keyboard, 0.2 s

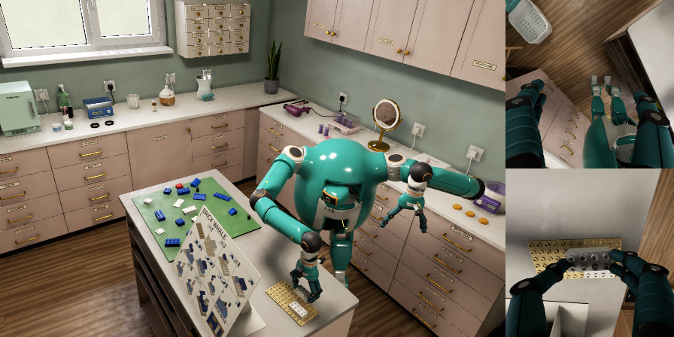R 238 1037 914, 2 100 0, 65 -1 -76, 58, tips 0 -38 145, 12 36 146, -12 36 146. L 608 840 1067, 0 100 0, -100 0 8, 126, tips 0 75 145, 12 -74 147, -12 -74 147. Base. Camera 1105, 3 50 86, 100 -5 0

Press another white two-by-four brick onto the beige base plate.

R> d8 f11 s12 e1 x15
